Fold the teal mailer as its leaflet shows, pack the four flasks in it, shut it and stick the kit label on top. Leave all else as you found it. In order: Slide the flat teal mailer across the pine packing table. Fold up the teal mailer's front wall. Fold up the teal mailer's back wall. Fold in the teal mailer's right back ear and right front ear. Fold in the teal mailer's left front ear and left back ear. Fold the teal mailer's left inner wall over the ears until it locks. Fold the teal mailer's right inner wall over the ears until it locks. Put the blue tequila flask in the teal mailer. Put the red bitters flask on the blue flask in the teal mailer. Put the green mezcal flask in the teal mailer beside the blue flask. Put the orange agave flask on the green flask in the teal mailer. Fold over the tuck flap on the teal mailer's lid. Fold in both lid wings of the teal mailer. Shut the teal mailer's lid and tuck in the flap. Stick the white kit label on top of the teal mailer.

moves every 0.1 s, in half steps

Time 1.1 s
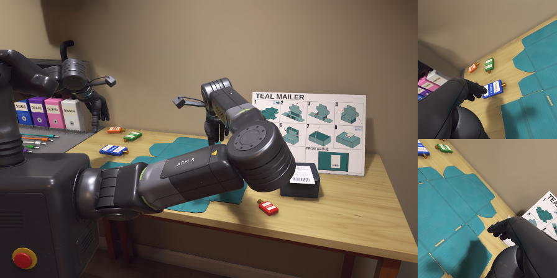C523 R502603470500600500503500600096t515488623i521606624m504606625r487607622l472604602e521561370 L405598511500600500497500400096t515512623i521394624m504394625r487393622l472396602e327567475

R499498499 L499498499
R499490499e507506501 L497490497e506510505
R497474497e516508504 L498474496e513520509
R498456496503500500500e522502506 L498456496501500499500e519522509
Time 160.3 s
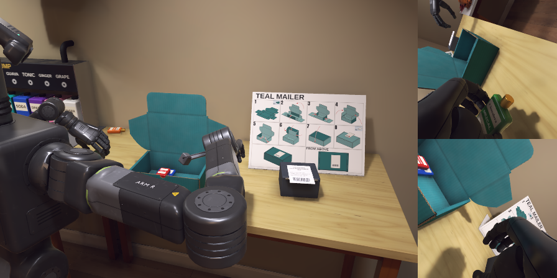C523 R516618460532591527494474596046t516516625i521576626m504577626r488577622l473580610e501578346 L393631520516591538409499542049t515486624i521422625m504422626r487427622l472427609e300626506

Le454428520
Lt498478496m501508498r501502500e458428519
Le467432516
Le474438514
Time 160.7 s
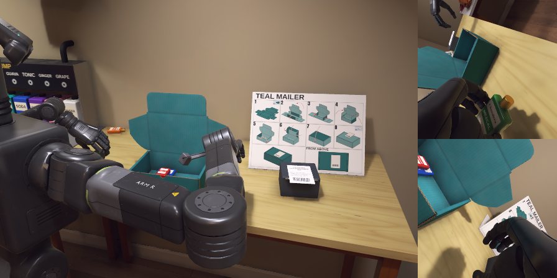C523 R516618460532591527494474596046t516516625i521576626m504577626r488577622l473580610e501578346 L393631520516591538409499542049t514486624i521422625m505422626r488426622l472427609e293612510

Le476440511
Le481442509
Lt501478496e486452506
hold
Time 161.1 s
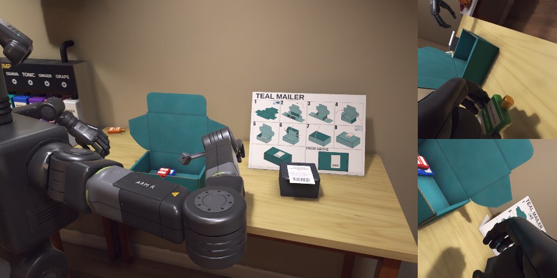C523 R516618460532591527494474596046t516516625i521576626m504577626r488577622l473580610e501578346 L393631520517591538409499542049t513486624i521422625m505422626r488426622l472427609e289600512

hold
hold
Lt502478496e499494501
Le496474504
L499498501e493462505
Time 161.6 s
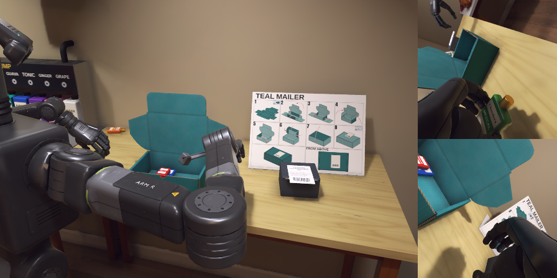C523 R516618460532591527494474596046t516516625i521576626m504577626r488577622l473580610e501579346 L393631520517591537409499542049t514486624i521422625m505422626r488426622l472427609e288597512

Le493458505
Le494462503
Le497464503
Le497464503
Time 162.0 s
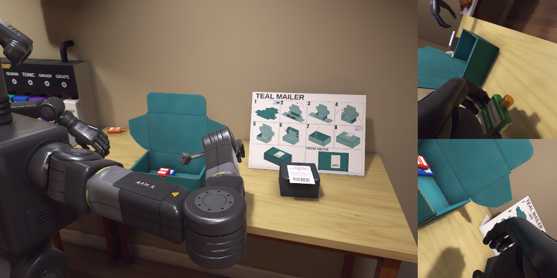C523 R516618460532591527494474596046t516516625i521576626m504577626r488577622l473580610e501578346 L393631520517591537409500542049t514486624i521422625m505422626r488426622l472427609e287589513

Le500466503
Le499466501
Le499462501
Lt502478496r500503499e499464501
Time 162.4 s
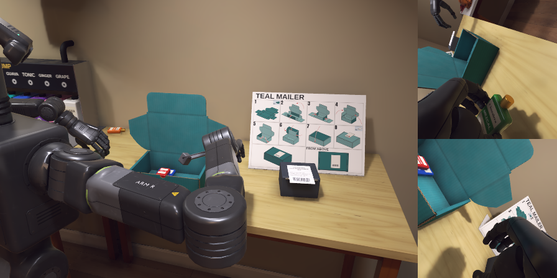C523 R516618460532591527494474596046t516516625i521576626m504577626r488577622l473580610e501578346 L393631520517591537409500542049t514486624i521422625m505422626r488426622l472427609e287582513

Le501468501
Le501464501
Le504466501
Re500500500 Le506464500
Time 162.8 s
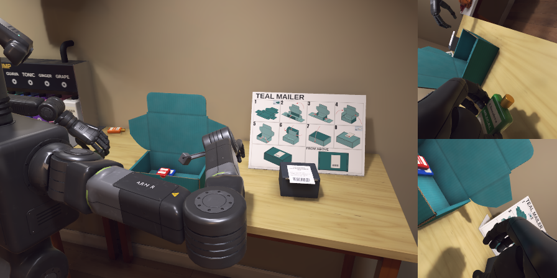C523 R516618460532591527494474596046t516516625i521576626m504577626r488577622l473580610e501578346 L393631520517591537409500542049t516486624i521422625m505422625r488427622l472427609e288575514

L499498501500498500500e507460498
L499498501e504458498
Le507458498
Le511464499
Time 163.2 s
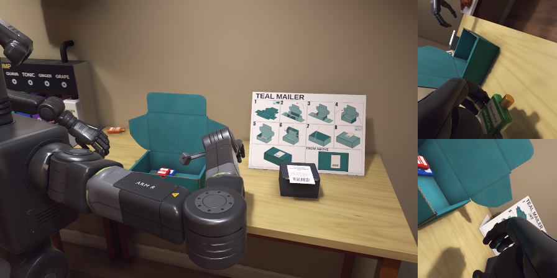C523 R516618460532591527494474596046t516516625i521576626m504577626r488577622l473580610e501579346 L393631520517591537409500541049t516486624i521422625m505422625r488427622l472427609e289566513

hold
hold
hold
L499498501
hold
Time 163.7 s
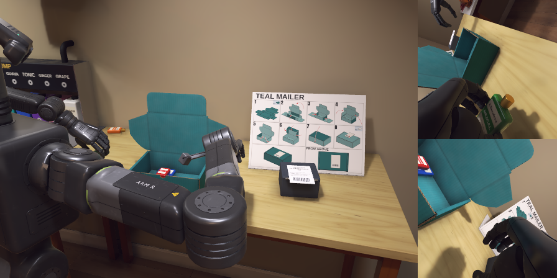C523 R516618460532591527494474596046t516516625i521576626m504577626r488577622l473580610e501579346 L393631520517591537409500541049t516486624i521422625m505422625r488427622l472427609e290564513

L507496498
L543486483500498500500e542488525
R500500503 L583472465500494500500e590474544
L607464457500492500500e618464549
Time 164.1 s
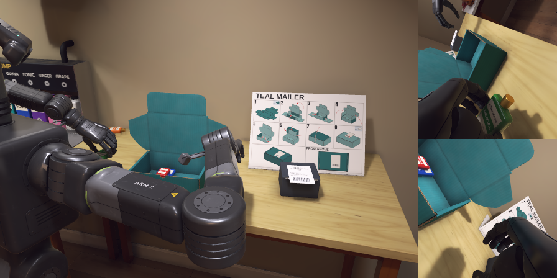C523 R516618460532591527494474596046t516516625i521576626m504577626r488577622l473580610e501579346 L404628515515591538408499539049t516486624i521422625m505422625r488427622l472427609e299562518

L611460455501492499500e629456537
L611464455501492499500
L611470458501492499500
L612478461499492499500
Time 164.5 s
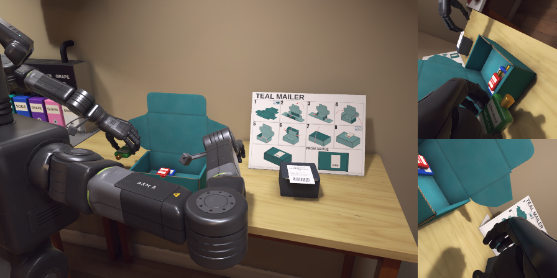C523 R517618460532591527494474596046t516516625i521576626m504577626r488577622l473580610e501579347 L428621506513591539406499533049t516486624i521422625m505422625r488427622l472427609e326554524

L614484464499494499500e632486498
L616492468499494499500e630492489
L618498469501494499500e627498480
L616502468501494499500e623506472
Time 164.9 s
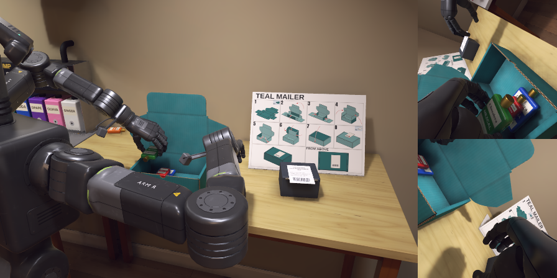C523 R517618460532591527494474596046t516516625i521576626m504577626r488577622l473580610e501579347 L453620499511591539404499529049t516486624i521422625m505422625r488427622l472427609e354552522

L615502469500496497500e613510465
L615502467500494497500e614514455
L606502467501494499500e605516450
L567498477
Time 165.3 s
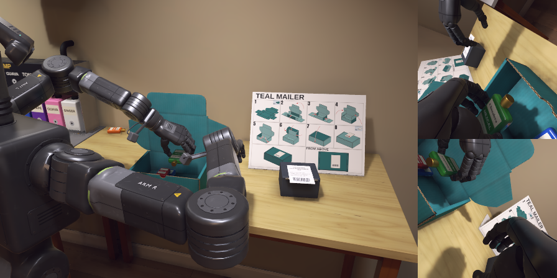C523 R517618461532591527494474596046t516516625i521576626m504577626r488577622l473580610e501579347 L473621493510591540403499525049t516486624i521422625m505422625r488427622l472427609e377554513

L522498493
hold
hold
L496498502
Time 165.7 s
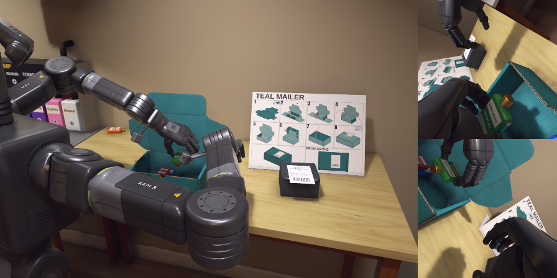C523 R516618461532591527494474596046t516516625i521576626m504577626r488577622l473580610e501579347 L476621492510591540403500525049t516486624i521422625m505422625r488427622l472427609e380555512

hold
hold
R500498497
R500498497499500499500
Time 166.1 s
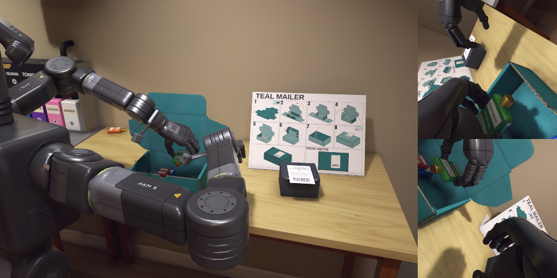C523 R517618460532591527494474596046t516516625i521576626m504577626r488577622l473580610e501579347 L477621492510591540403500525049t516486624i521422625m505422625r488427622l472427609e380555512

Lt500477496i499513498
hold
hold
L499542507
L501584514
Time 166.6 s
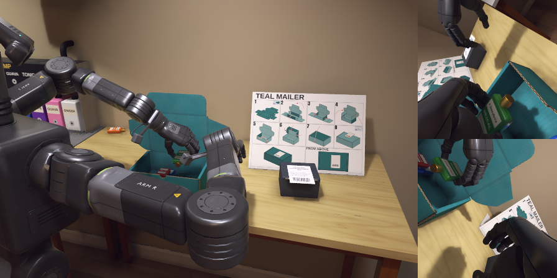C523 R517618460533591526493474596046t516516625i521576626m504577626r488577622l473580610e501579347 L477621492510591540403500525049t516486624i520422625m505422625r488427622l472427609e380557512

R496498502 L499602513e517564508
L499588507e517554502
L497568500e513546501
L496548499t499483498i500510499m500506499r500502500e507534501
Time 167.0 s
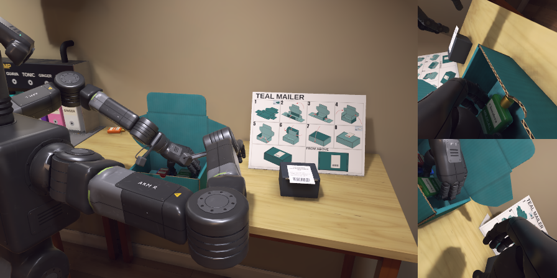C523 R517618460532591526493475596046t516516625i521576626m504577626r488577622l473580610e501579347 L477643494510591540403500525049t516486624i520422625m505422625r488427622l472427609e383569514

L497522500t500494500i500503500m500502500r500501500
L497506500t500501500i500499500m500499500r500499500l500499500
Li500498500m500499500r500498500l500498500
Lt500501500i500498500m500498500r500497500l500497500
Lt500502500i500497500m500498500r500497500l500497500
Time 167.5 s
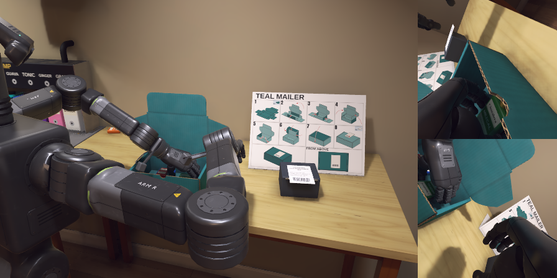C523 R517618460533591526493474596046t516516625i521576626m504577626r488577622l473580610e501579347 L477646494510591540403500525053t515488625i520420625m505420626r487425622l473424609e383571514

Lt500505500i500495500m500495500r500493500l500493500
Lt500503500i500494500m500496500r500491500l500490500
Li501494500l500491500
Lt500499500
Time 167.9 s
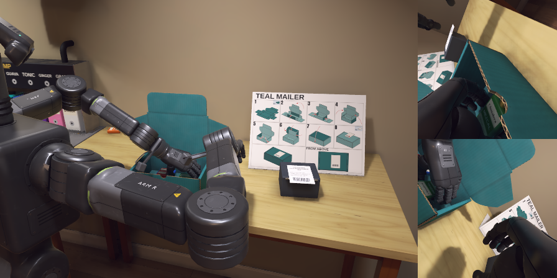C523 R517618460533591526493474596046t516516625i521576626m504577626r488577622l473580610e501579347 L477646494510591540403500525061t515491625i521415625m505416626r487416622l472413610e383571514

Li501497500m499500500
hold
Li501498500
Li501499500
L499494499
L499472499
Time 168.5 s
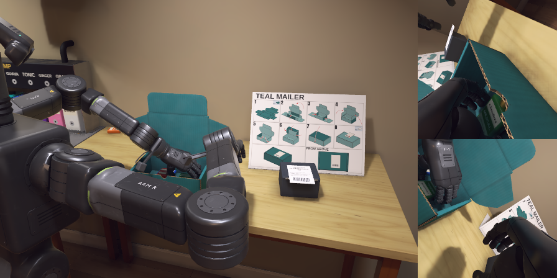C523 R517618460532591526493474596046t516516625i521576626m504577626r488577622l473580610e501579347 L477645494510591540403500525061t515490625i522414625m504416626r487415622l473413610e383571514

L499446499i500501500
L497428500i499502500
L496424496e493448493
L495422493e492448490
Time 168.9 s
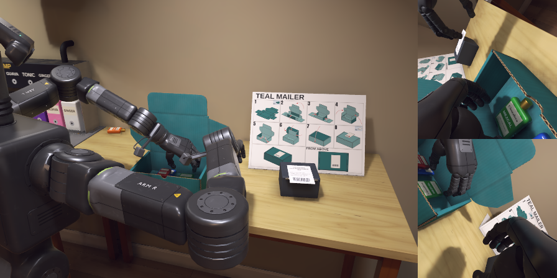C523 R517618460533591526493474596046t516516625i521576626m504577626r488577622l473580610e501579347 L477631494510591540403500525060t515490625i521415625m504416626r487415622l473413610e381562514

L495424490i500501500e492454490
L497448494e497470492
hold
L497498500
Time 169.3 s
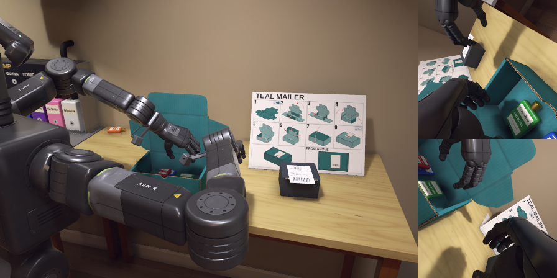C523 R517618460532591526493474596046t516516625i521576626m504577626r488577622l473580610e501579347 L477623493510591540403500525060t515490625i521416625m504416626r487415622l473413610e380556512

hold
hold
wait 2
Lt500502500i499497501m500505498r500501500
Lt500509501i498490501m500519489r500516495l501508500
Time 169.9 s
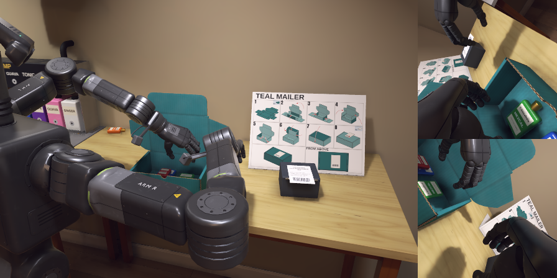C523 R517618460533591526493474596046t516516625i521576626m504577626r488577622l473580610e501579347 L476623493510591540403500525060t515491625i521415626m504417625r487416622l473413610e380556512

Lt500516500i496483500m502537468r501538477l504530494
Lt500518498i495483497m502534460r502541458l507546473
Lt500513497m502519462r504527455l505537455
Lt500507498l504517460
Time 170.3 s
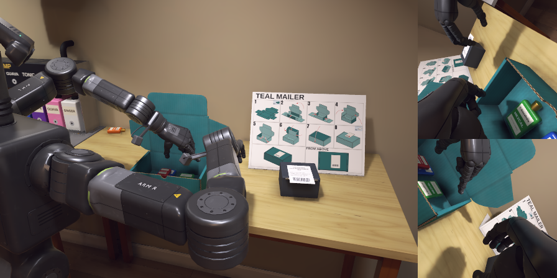C523 R517618460532591526493474596046t516516625i521576626m504577626r488577622l473580610e501579347 L476623493510591540403500525068t515510623i515399625m506456580r490460576l479462575e380556512

Lr500501488l500501476
Lm500500497r500500497l500499494
Lr500499495l500499496
L493498502t500498501i500498499r500500498l500500498
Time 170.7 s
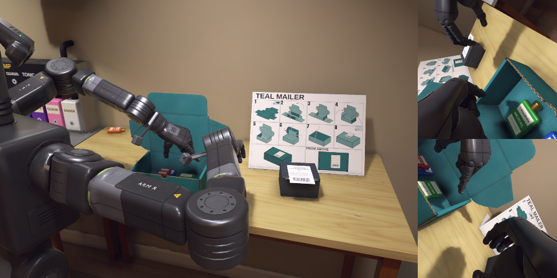C523 R517618460532591526493474596046t516516625i521576626m504577626r488577622l473580610e501579347 L476623493510591540403500525070t515512623i515399625m506456574r490460568l479461561e380556512

L458494510494502500500r500500498
L416492521487502502500t500495501i500501500r500500499
L391490527483502504500t500492502i500502500r500499498e403488544
L384490529482502505500t500497501i500498500r500499499
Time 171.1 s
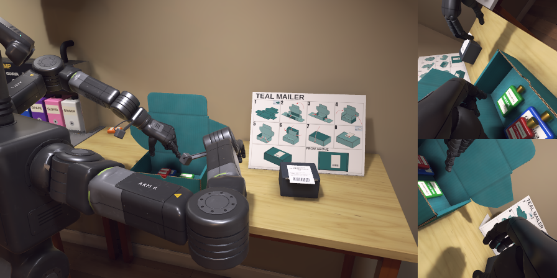C523 R517618460532591526493474596046t516516625i521576626m504577626r488577622l473580610e501579347 L460622497509594532404501527060t515506625i515405627m506456574r490460566l478461560e366555519

L388490528483504506500t500498500i500497499
L391494527485502505500t500492501i500502500m500500498r500500498l500499499
L390494532485500505500t500497499i500500499m501500500r499500500l501500500e383502518
L391496536485500505500t500497499i500503499r500500501
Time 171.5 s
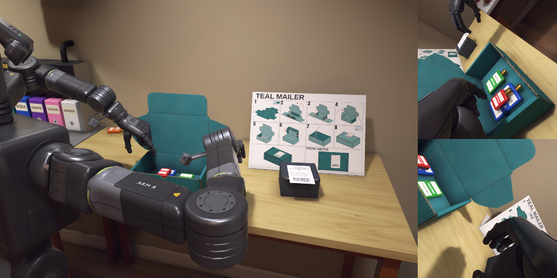C523 R517618460532591526493474596046t516516625i521576626m504577626r488577622l473580610e501579346 L437621503507597521404501528056t515501625i515404626m506456573r490460565l479461559e342555525

L391498542487498505500t500499499i500502499m500500501r500500501l500500501
L393502546489494503500t500495500i500506500
L397502550490492505500t500494500i500506500
L402502554490490505500t500494500i500506500e396524481
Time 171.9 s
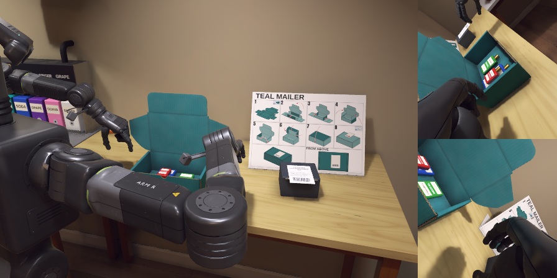C523 R517618460533591526493474596046t516516625i521576626m504577626r488577622l473580610e501579346 L416621512504599514403501523048t515496624i515410625m506456574r490460566l478461560e318560525

L417502565492482503500t500495500i500505500e413518477
L430504577493472502500t500497500i500503500e427514476
L449504591496460502500t500491500i500509500m500500499r500500498l501500498
L463504602499452501500t500499500i500502500m500501500r500500499l501500500
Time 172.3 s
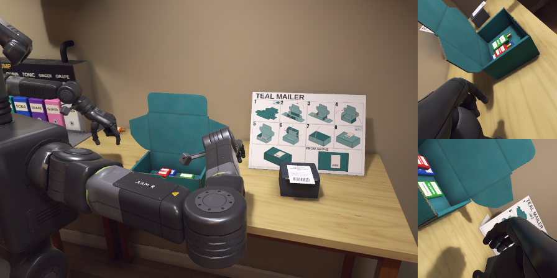C523 R516618460533591526493474596046t516516625i521576626m504577626r488577622l473580610e501578346 L404622526501599510400501506041t515491624i515415625m506456574r490460566l478461560e302564520

L471504609501448501500t500491500i500509500m500500499r500500499l500500499
L474504612501448501500t500502500i500497500m500500501r500500501l500500501
L474504612500446500500
L474504612501444499500e510496504
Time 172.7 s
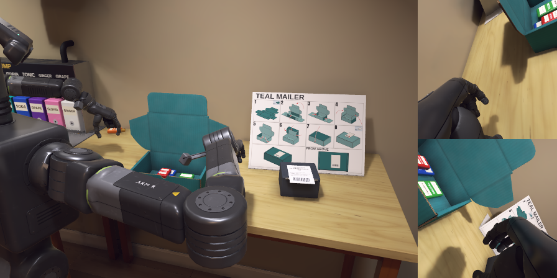C523 R517618460533591526493474596046t516516625i521576626m504577626r488577622l473580610e501579346 L397624551496600509407500464038t515489624i515416625m506456574r490460566l479461560e301565520

L477504609503446500500e520492508
L479504611503444500500e532494513
L481506610500442500500e542496517
L481508610500442500500e545496516
